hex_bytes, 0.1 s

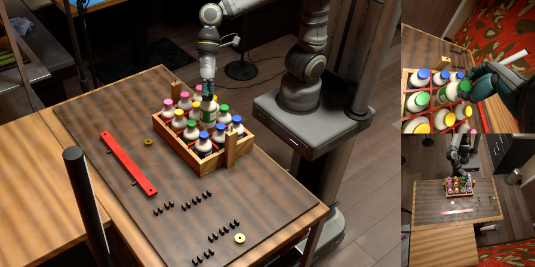R 27 756 977, 0 100 -1, -16 -1 -99, 20, tips 13 22 104, 21 55 105, 5 55 105. Base. Camera 977, 0 68 73, 100 0 0

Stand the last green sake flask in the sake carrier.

800800800800800800ED3800800800800800800800800800800800800
